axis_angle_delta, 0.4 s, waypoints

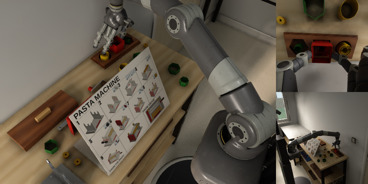R 752 -292 85, 1 3 -100, 19 98 3, 56, tips 0 -42 176, 30 117 164, 0 37 178, -30 116 164. Base. Camera 199 518 915, 27 -55 -79, -86 -50 5

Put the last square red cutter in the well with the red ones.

position: 0.0 0.0 -1.3; gripper: 4.1; thumb: 0.0 0.3 0.0; index: 0.0 0.3 -0.3; middle: 0.0 -0.3 0.0
base: 0.0 0.0 0.0
